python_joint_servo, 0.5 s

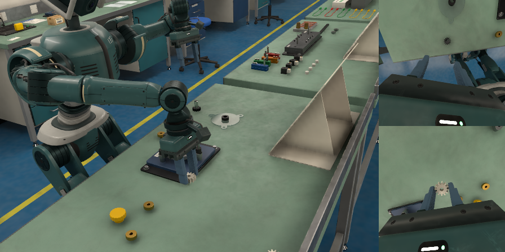R joints 106 31 -114 62 -74 78 32, 616 -255 116, 12 -1 -99, -7 -100 0, 32. L joints 140 97 -108 141 -73 103 27, 272 326 186, 19 -8 -98, -36 -93 0, 61. Torso joints 355. Base. Camera 1059 -915 669, -48 74 -46, 85 52 -6
right.servo_j([1.857, 0.539, -1.985, 1.088, -1.300, 1.356, 0.564])
right.gripper.move(0.032)
left.servo_j([2.452, 1.688, -1.890, 2.462, -1.273, 1.799, 0.478])
left.gripper.move(0.061)
torso.move(0.355)
base.move(0.000, 0.000, 0.000)

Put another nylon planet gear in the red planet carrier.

right.servo_j([1.959, 0.561, -1.994, 1.557, -1.330, 1.315, 0.972])
right.gripper.move(0.027)
left.servo_j([2.450, 1.690, -1.891, 2.463, -1.276, 1.798, 0.477])
